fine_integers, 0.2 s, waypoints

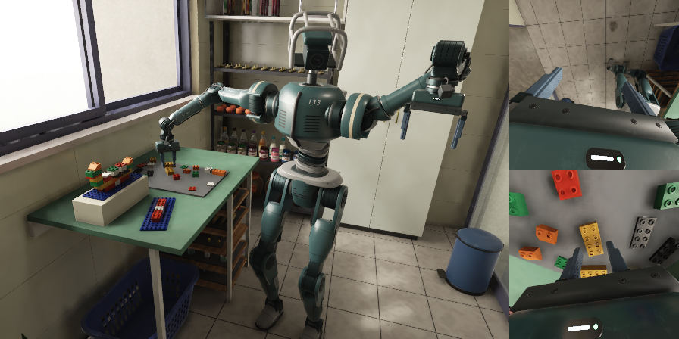R 192 -676 56, 0 0 -100, 86 -51 0, 44. L 333 479 451, 0 0 -100, 0 -100 0, 110. Base. Camera 1275 559 679, -78 -51 -37, -56 83 4
19235,-67644,5556,-27264,-15563,52,4417,33252,47899,45065,-31412,9,1,11000,0,0,0

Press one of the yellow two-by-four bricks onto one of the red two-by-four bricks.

19238,-67622,5471,-27271,-15554,83,4417,33250,47913,45025,-31409,8,2,11000,-4,5,-1
